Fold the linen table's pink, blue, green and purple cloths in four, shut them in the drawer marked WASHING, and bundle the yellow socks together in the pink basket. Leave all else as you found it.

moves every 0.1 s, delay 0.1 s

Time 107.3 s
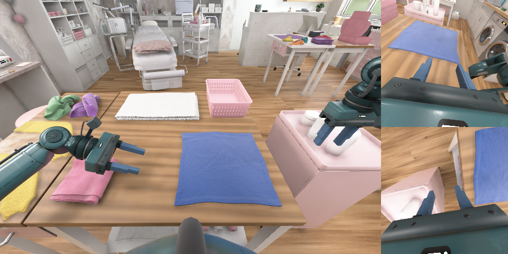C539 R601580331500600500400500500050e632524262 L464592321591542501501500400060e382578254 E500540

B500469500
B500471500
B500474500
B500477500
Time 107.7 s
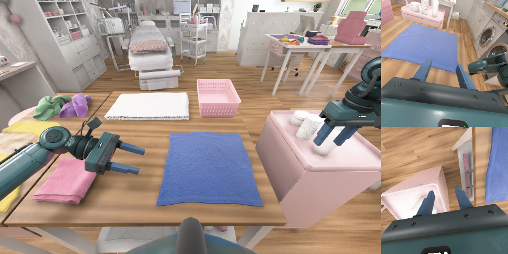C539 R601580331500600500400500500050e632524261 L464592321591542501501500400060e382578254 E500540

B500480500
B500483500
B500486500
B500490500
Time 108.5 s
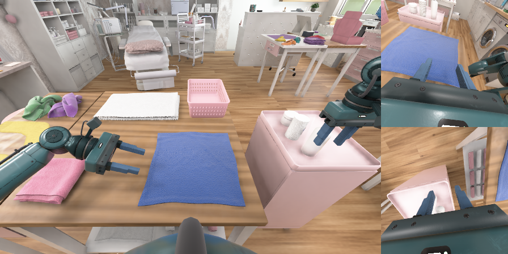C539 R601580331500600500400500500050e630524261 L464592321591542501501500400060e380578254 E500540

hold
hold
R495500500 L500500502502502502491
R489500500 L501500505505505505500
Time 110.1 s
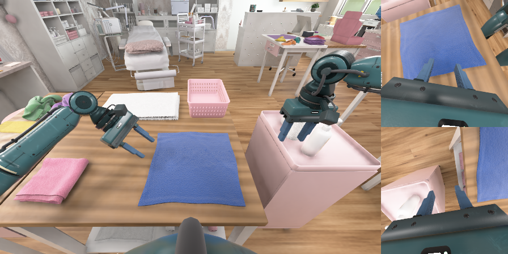C539 R575581336500600500400500500050e620517278 L466594337563577493456529415051e393573281 E500540

R479501510 L502502516510510510500
R479502510 L503502515510509510500
R479502510 L503502515510509510500
R479502510 L502502516510510510500
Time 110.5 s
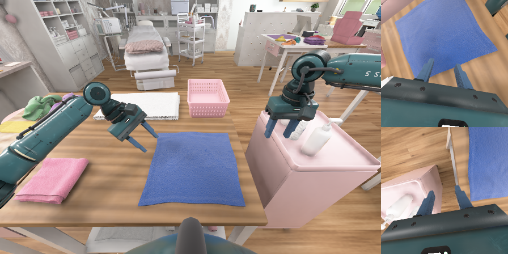C539 R566582341500600500400500500050e614516285 L467594343550586497439533427051e398570288 E500540

R479503511 L502503517508511510500
R479504513e483496515 L503503517505512510500
R479506516 L503503518504513510500
R479507518 L504503519504513509500
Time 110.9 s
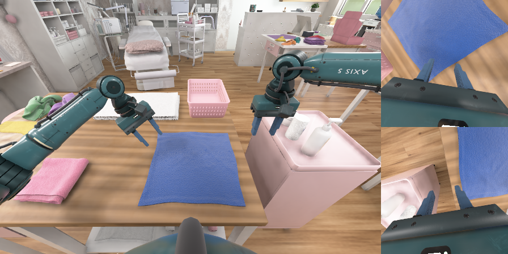C539 R557583345500600499400500500050e606515293 L468595351536593498423529443051e405566295 E500540

R478510520 L504504520504513509500
R478512522 L504505520503513510500
R479514524 L504506521503514510500
R480515525 L504507521504514509500
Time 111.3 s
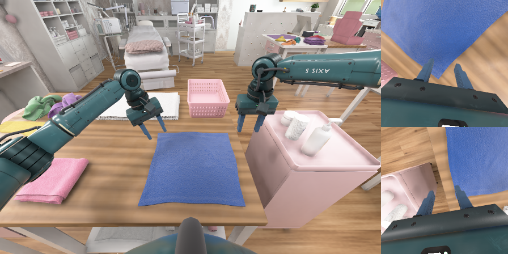C539 R547588354500600499400500500050e595519301 L469597359522597496410519460051e415561303 E500540

R481516525501500500500 L504508521504513509500
R482518525 L503508521504513510500
R484520525 L504509520504514510500
R486522525 L503511519503513509500
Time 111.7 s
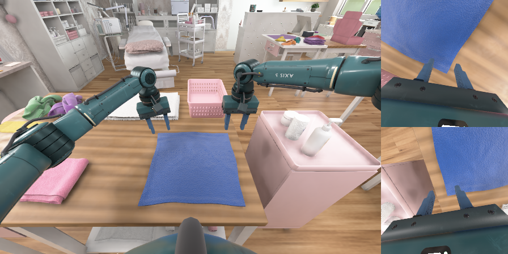C539 R539595365500600499400500500050e583525308 L470600368507600498402507480051e426557308 E500540

R487527524 L503517517502511506500
R490532522 L502523516502509502500
R493529517 L502523512501507500500
R496521511 L501517508501505500500
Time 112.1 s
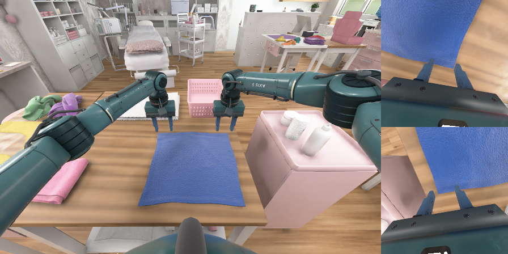C539 R534607374500600499400500500050e570536312 L471608375500600500400500496051e436556309 E500540

R499510506 L501508504
R500503502
hold
R500500500
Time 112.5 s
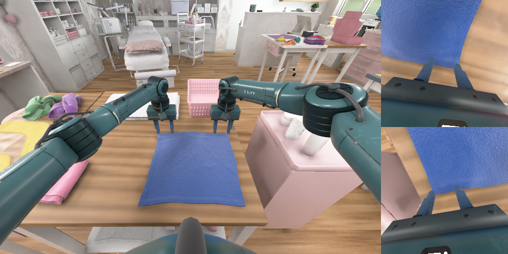C539 R533611377499600500400499500050e568538313 L471611377500600500400500500051e437557310 E500540

L500501500
R500504501 L499504501
R499508502500499499500 L499508502
R498510503 L499510503
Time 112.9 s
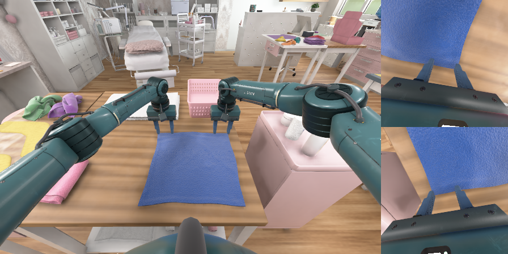C539 R533613377500600500400500499050e567540313 L471613377500600500400500500051e438557310 E500540

R499509503 L499509503
L500505502
R500501500501500500500
R499500500
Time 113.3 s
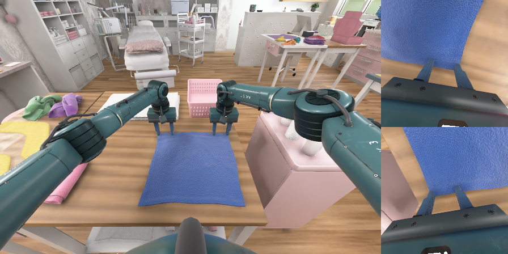C539 R532615378500600500400500499050e565541313 L471615378500600500400500500051e440558309 E500540

R500500500 L500500500
hold
R500501500 L500502500
R500502500 L500503500
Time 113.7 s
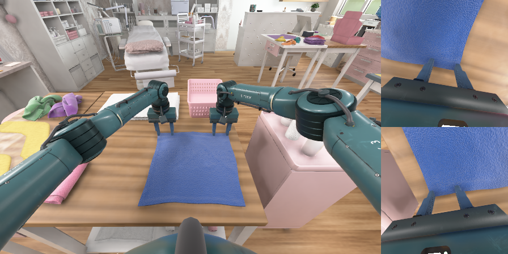C539 R532615378500600501400500499050e566541313 L471615378500600500400500500051e440558310 E500540

R500504500 L500504500
R500504500 L500503500
R500504500 L500504500
hold
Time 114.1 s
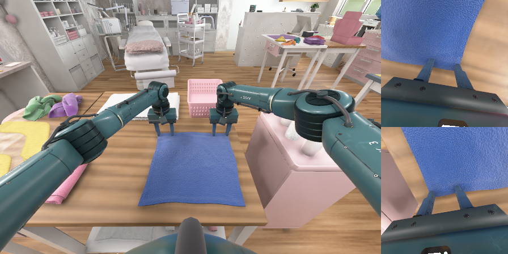C539 R532616378500600501400500499049e565542313 L471616378500600501400500500051e440558310 E500540

R500504500
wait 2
R499504500499500500490 L501504500499499499490
R496504500499500500490 L504504500498499499490
R493504500499500500490 L507504500499500499490
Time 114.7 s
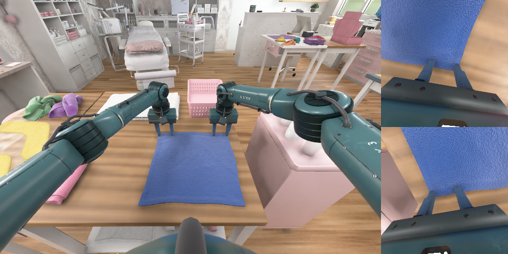C539 R531616378500600500400500499040e564542313 L471616379500600500400500499041e442558310 E500540

R494504500499500499490 L508504500499500499490
R492505500499500500490 L508504500500500499490
R493505500500500500490 L508504500500500500490
R494504500500500500490 L508504499500500500490
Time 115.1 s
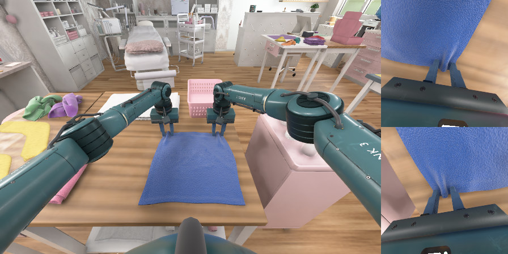C539 R529616378500600500400500499021e561543313 L474616379500600500400500499022e444557310 E500540

R496505500500500500490 L506504500499500500490
R497505500499500500491 L504504500499500499491
R499504499499500500494 L502504500500500499494
R500505499500500500495 L501504500500501500495
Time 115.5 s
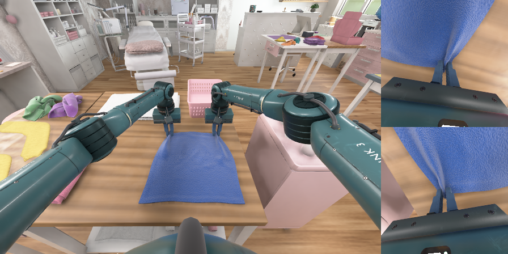C539 R527616378500600500400500499007e560543313 L476616379501600499400501499007e446557310 E500540

R501505500
hold
hold
R500499497501500499500 L499498497501500500500
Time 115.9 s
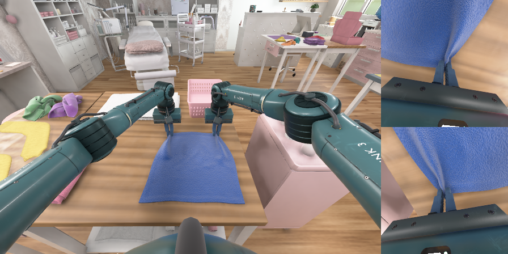C539 R527616378500600500400500499007e561543313 L476616379500600499400500499006e446557310 E500540

R500493493502500499500 L499491493503499500500
R500485488504500500490 L498484488505499500500
R500478485507500500500 L498478484507500500500
R500476482508500500500 L498476481509500500500
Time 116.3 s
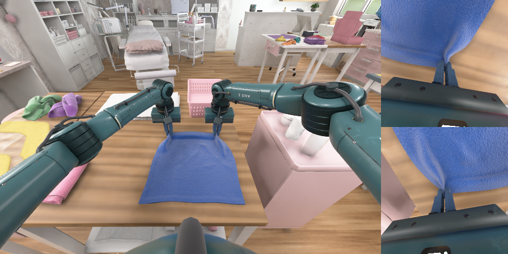C539 R527610373500600507400500499005e571535312 L476610374500600507400500499006e433560308 E500540

R500478481509500500500 L498477480509500500500
R500479480510500500500 L498478480509500500500
R500479480510500500500 L498479479510500500500
R500481479510500500500 L498482478511500500500
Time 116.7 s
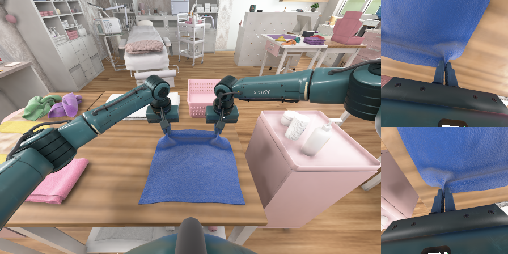C539 R527601365500598521400500499005e582523308 L476601365501598522400501499006e419562304 E500540

R500484477511500500500 L498485477511499500500
R500489475513500500500 L498489475512499501500
R500493474514500500500 L498492474514500501500e478502489
R499495474514500500500 L498495474515500501500
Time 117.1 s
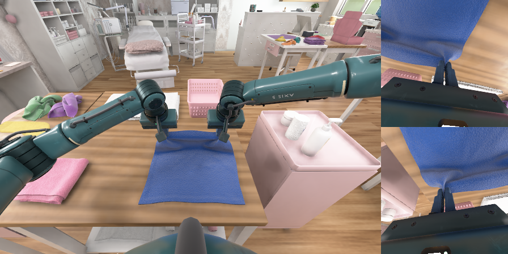C539 R527596354499592540400500499005e590515303 L475596354500592540400501499006e410563300 E500540

R499496474514500499500e505488493 L498496473514499500500
R500498473514501499500 L499498473514499500500
R500499473515501499500 L498500473515500501500
R500502474516500500500 L498503474516500501500
